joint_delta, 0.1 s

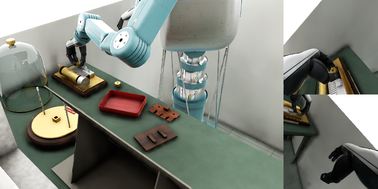R joints -2 13 -43 134 -22 -91 39, 323 -89 95, 0 0 -100, 100 0 0, 55, tips 15 12 124, 21 82 126, 4 82 125. L joints 30 44 -47 110 27 -60 33, 470 198 69, 0 1 -100, -94 33 1, 16, tips 16 -30 124, 23 -62 125, 6 -61 125. Torso joints 310. Base. Camera -24 1140 617, 19 -80 -57, -98 -22 -1

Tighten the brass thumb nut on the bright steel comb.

R500500500501500499499501t500499500i500501500m500500500 L598557411431771626176485t502481494i499509497m500508497 B500500500
